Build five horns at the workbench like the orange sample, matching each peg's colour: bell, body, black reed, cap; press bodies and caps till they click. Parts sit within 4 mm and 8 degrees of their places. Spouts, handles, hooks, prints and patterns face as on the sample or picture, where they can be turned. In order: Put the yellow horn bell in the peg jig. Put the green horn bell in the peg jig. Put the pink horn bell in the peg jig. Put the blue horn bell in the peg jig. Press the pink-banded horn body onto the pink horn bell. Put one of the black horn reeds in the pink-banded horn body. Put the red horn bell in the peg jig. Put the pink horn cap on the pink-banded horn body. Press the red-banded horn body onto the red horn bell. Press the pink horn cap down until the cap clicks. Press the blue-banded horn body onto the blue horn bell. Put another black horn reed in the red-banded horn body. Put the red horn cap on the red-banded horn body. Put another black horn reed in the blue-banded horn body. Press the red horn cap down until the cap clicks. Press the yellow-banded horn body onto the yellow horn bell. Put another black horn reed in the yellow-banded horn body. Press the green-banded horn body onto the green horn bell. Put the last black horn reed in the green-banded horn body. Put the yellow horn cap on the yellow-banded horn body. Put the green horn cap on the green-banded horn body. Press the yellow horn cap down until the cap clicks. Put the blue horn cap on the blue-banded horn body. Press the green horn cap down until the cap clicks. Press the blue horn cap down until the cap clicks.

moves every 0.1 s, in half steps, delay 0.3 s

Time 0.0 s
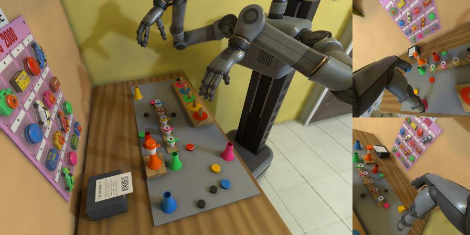C541 R473574471500600501422500437096t517487622i529606624m506607625r482607621e504597540 L533588388500600501579499562096t517513622i529394623m506393625r482393621e628576366

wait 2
Lr501511501
Lr504542495
Lr505563468
Lr504553450
Lr501526456
hold
Lr500501493
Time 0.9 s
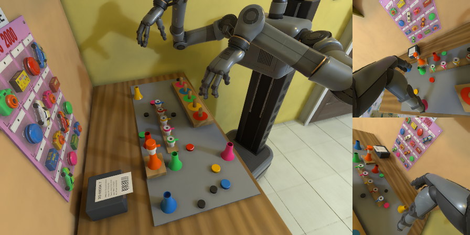C541 R473574471500600501422500437096t517487622i529606624m506607625r482607621e504597540 L533588388500600501578499562096t517513622i529394623m506393625r487447605e628576366

Lr500500495
Lr500499496
Rr501490501 Lr500499497
Rr504458495
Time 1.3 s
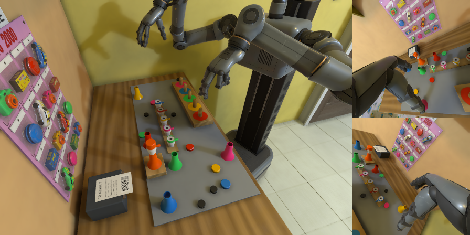C541 R473574471500600501422500437096t517487622i529606624m506607625r482607621e504597540 L533588388500600501578499562096t517513622i529394623m506393625r487461571e628576366

Rr505437468
Rr504447448
Rr501475453
hold
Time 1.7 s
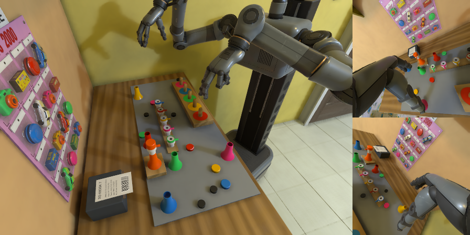C541 R473574471500600501422500437096t517487622i529606624m506607625r484580621e504597540 L533588388500600501578499562096t517513622i529394623m506393625r487460567e628576366

Rr500500492
Rr500500497
B500500502
B501500508
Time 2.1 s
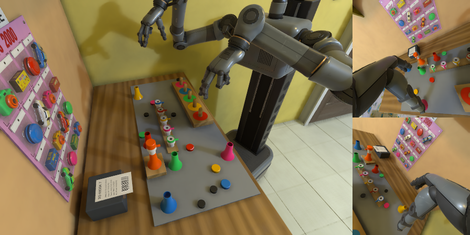C541 R473574471500600501422500437096t517487622i529606624m506607625r487540569e504597540 L533588388500600501578499562096t517513622i529394623m506393625r487460567e628576366

B502500516
B503500526
R502500495 L503500496 B504500533
L503500496 B505500540
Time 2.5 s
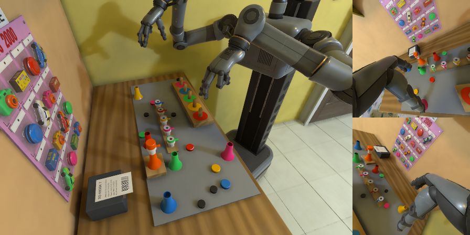C541 R473574469500600501423500436096t517487622i529606624m506607625r487540567e503597537 L534588387500600501578499563096t517513622i529394623m506393625r487460567e630576366

B505500546
B506500553
B507500559
L502500499 B508500565
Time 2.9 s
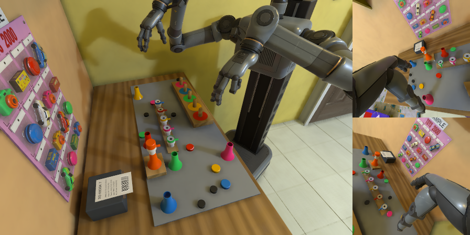C541 R475574452499600501430500429096t517487622i529606624m506607625r487540567e498597522 L544588377500600501571499571096t517513622i529394623m506393625r487460567e644576366

R501500497 B508501570
B509501574
L503500501 B509501578
R502498499 L503500501 B510501580
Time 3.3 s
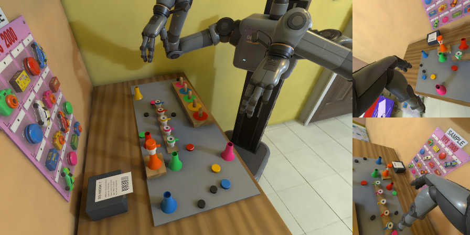C541 R483574424499600501444500417096t517487622i529606624m506607625r487540567e492597495 L565588363500600501557499582096t517513622i529394623m506393625r487460567e666576370

B510501583
B510501583
B510501584
B510501584
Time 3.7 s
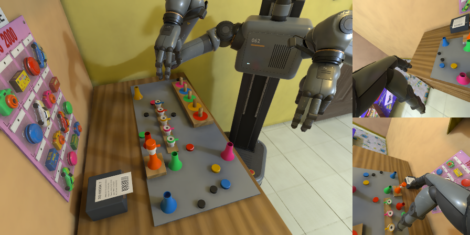C541 R501574390499600501465500406096t517487622i529606624m506607625r487540567e493597461 L594588350500600501536499593096t517513622i529394623m506393625r487460567e691576381

B510501583
R501500502 B509501581
B509501578
B509501574
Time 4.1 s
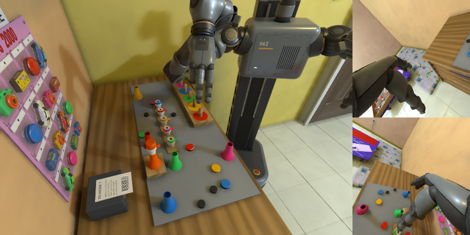C541 R528574360499600500489500401096t517487622i529606624m506607625r487540567e502597427 L629588344500600501512499599096t517513622i529394623m506393625r487460567e714576399

B509501570
B508501566
B507501560
B506501554
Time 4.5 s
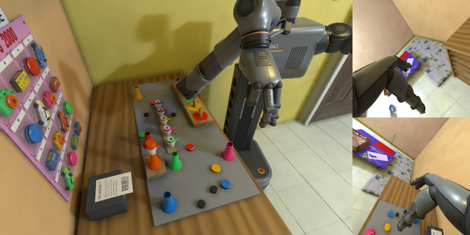C541 R559574338499600500513500401096t517487622i529606623m506607625r487540567e518597398 L661588347500600501488499599096t517513622i529394623m506393625r487460567e731576419

R497498504 L498498501 B505501548
B505501542
B504501535
B503501526
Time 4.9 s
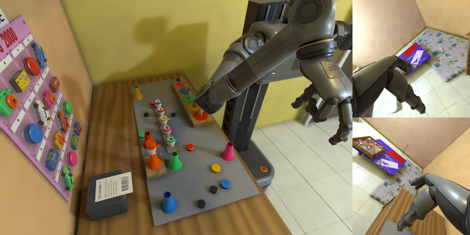C541 R585574327499600500530500405096t517487622i529606623m506607625r487540567e534597380 L684588354499600501471499596096t517513622i529394623m506393625r487460567e740576436

R497500499 L497500499 B502501518
B502501511
R496500500 B502501503
B508501491
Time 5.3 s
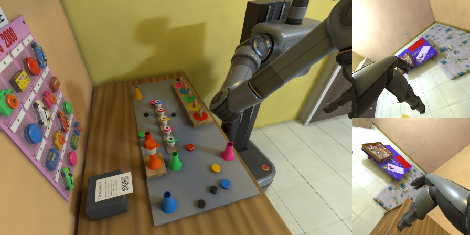C541 R601574324499600500539500408096t517487622i529606623m506607625r487540567e543597372 L696588359499600501462499592096t517513622i529394623m506393625r487460567e743576445

B519500477
R500502496 L499502494 B532499460
B543498445
R496506488 B552497436
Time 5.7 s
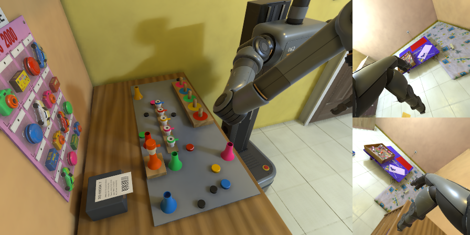C541 R601574322499600499540500408096t517487622i529606624m506607625r487540567e543597369 L697588358500600500461500592096t517513622i529394623m506393625r487460567e744576440

B558496428
B562495424
R496500502 L496498500 B563495424
B563495427
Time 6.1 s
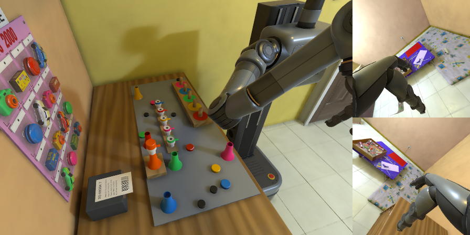C541 R585574307499600500525500403096t517487622i529606623m506607625r487540567e533597363 L685588328499600501475499597096t517513622i529394623m506393625r487460567e744576399

B559495432
B553496439
R500498504 L500498504 B544496451
B533497464
